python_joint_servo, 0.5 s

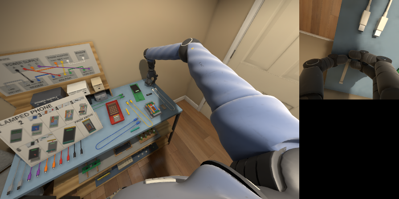R joints 94 17 -125 48 -66 24 6, 1023 -275 2, 0 -1 -100, -48 88 -1, 3, tips 0 -15 158, 15 8 160, -15 13 160. Torso joints 674. Base. Head -15 45. Camera 137 -25 692, 68 -17 -71, -25 -97 0
arm.servo_j([1.643, 0.300, -2.185, 0.837, -1.157, 0.426, 0.109])
arm.gripper.move(0.003)
arm.move_thumb(0.000, -0.015, 0.158)
arm.move_index(0.015, 0.008, 0.160)
arm.move_middle(-0.015, 0.013, 0.160)
torso.move(0.674)
base.move(0.000, 0.000, 0.000)
head.move(-0.254, 0.788)

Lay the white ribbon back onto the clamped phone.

arm.servo_j([1.650, 0.306, -2.179, 0.846, -1.164, 0.422, 0.117])
arm.gripper.move(0.000)
arm.move_thumb(0.000, -0.012, 0.156)
arm.move_index(0.015, 0.009, 0.159)
arm.move_middle(-0.015, 0.009, 0.159)
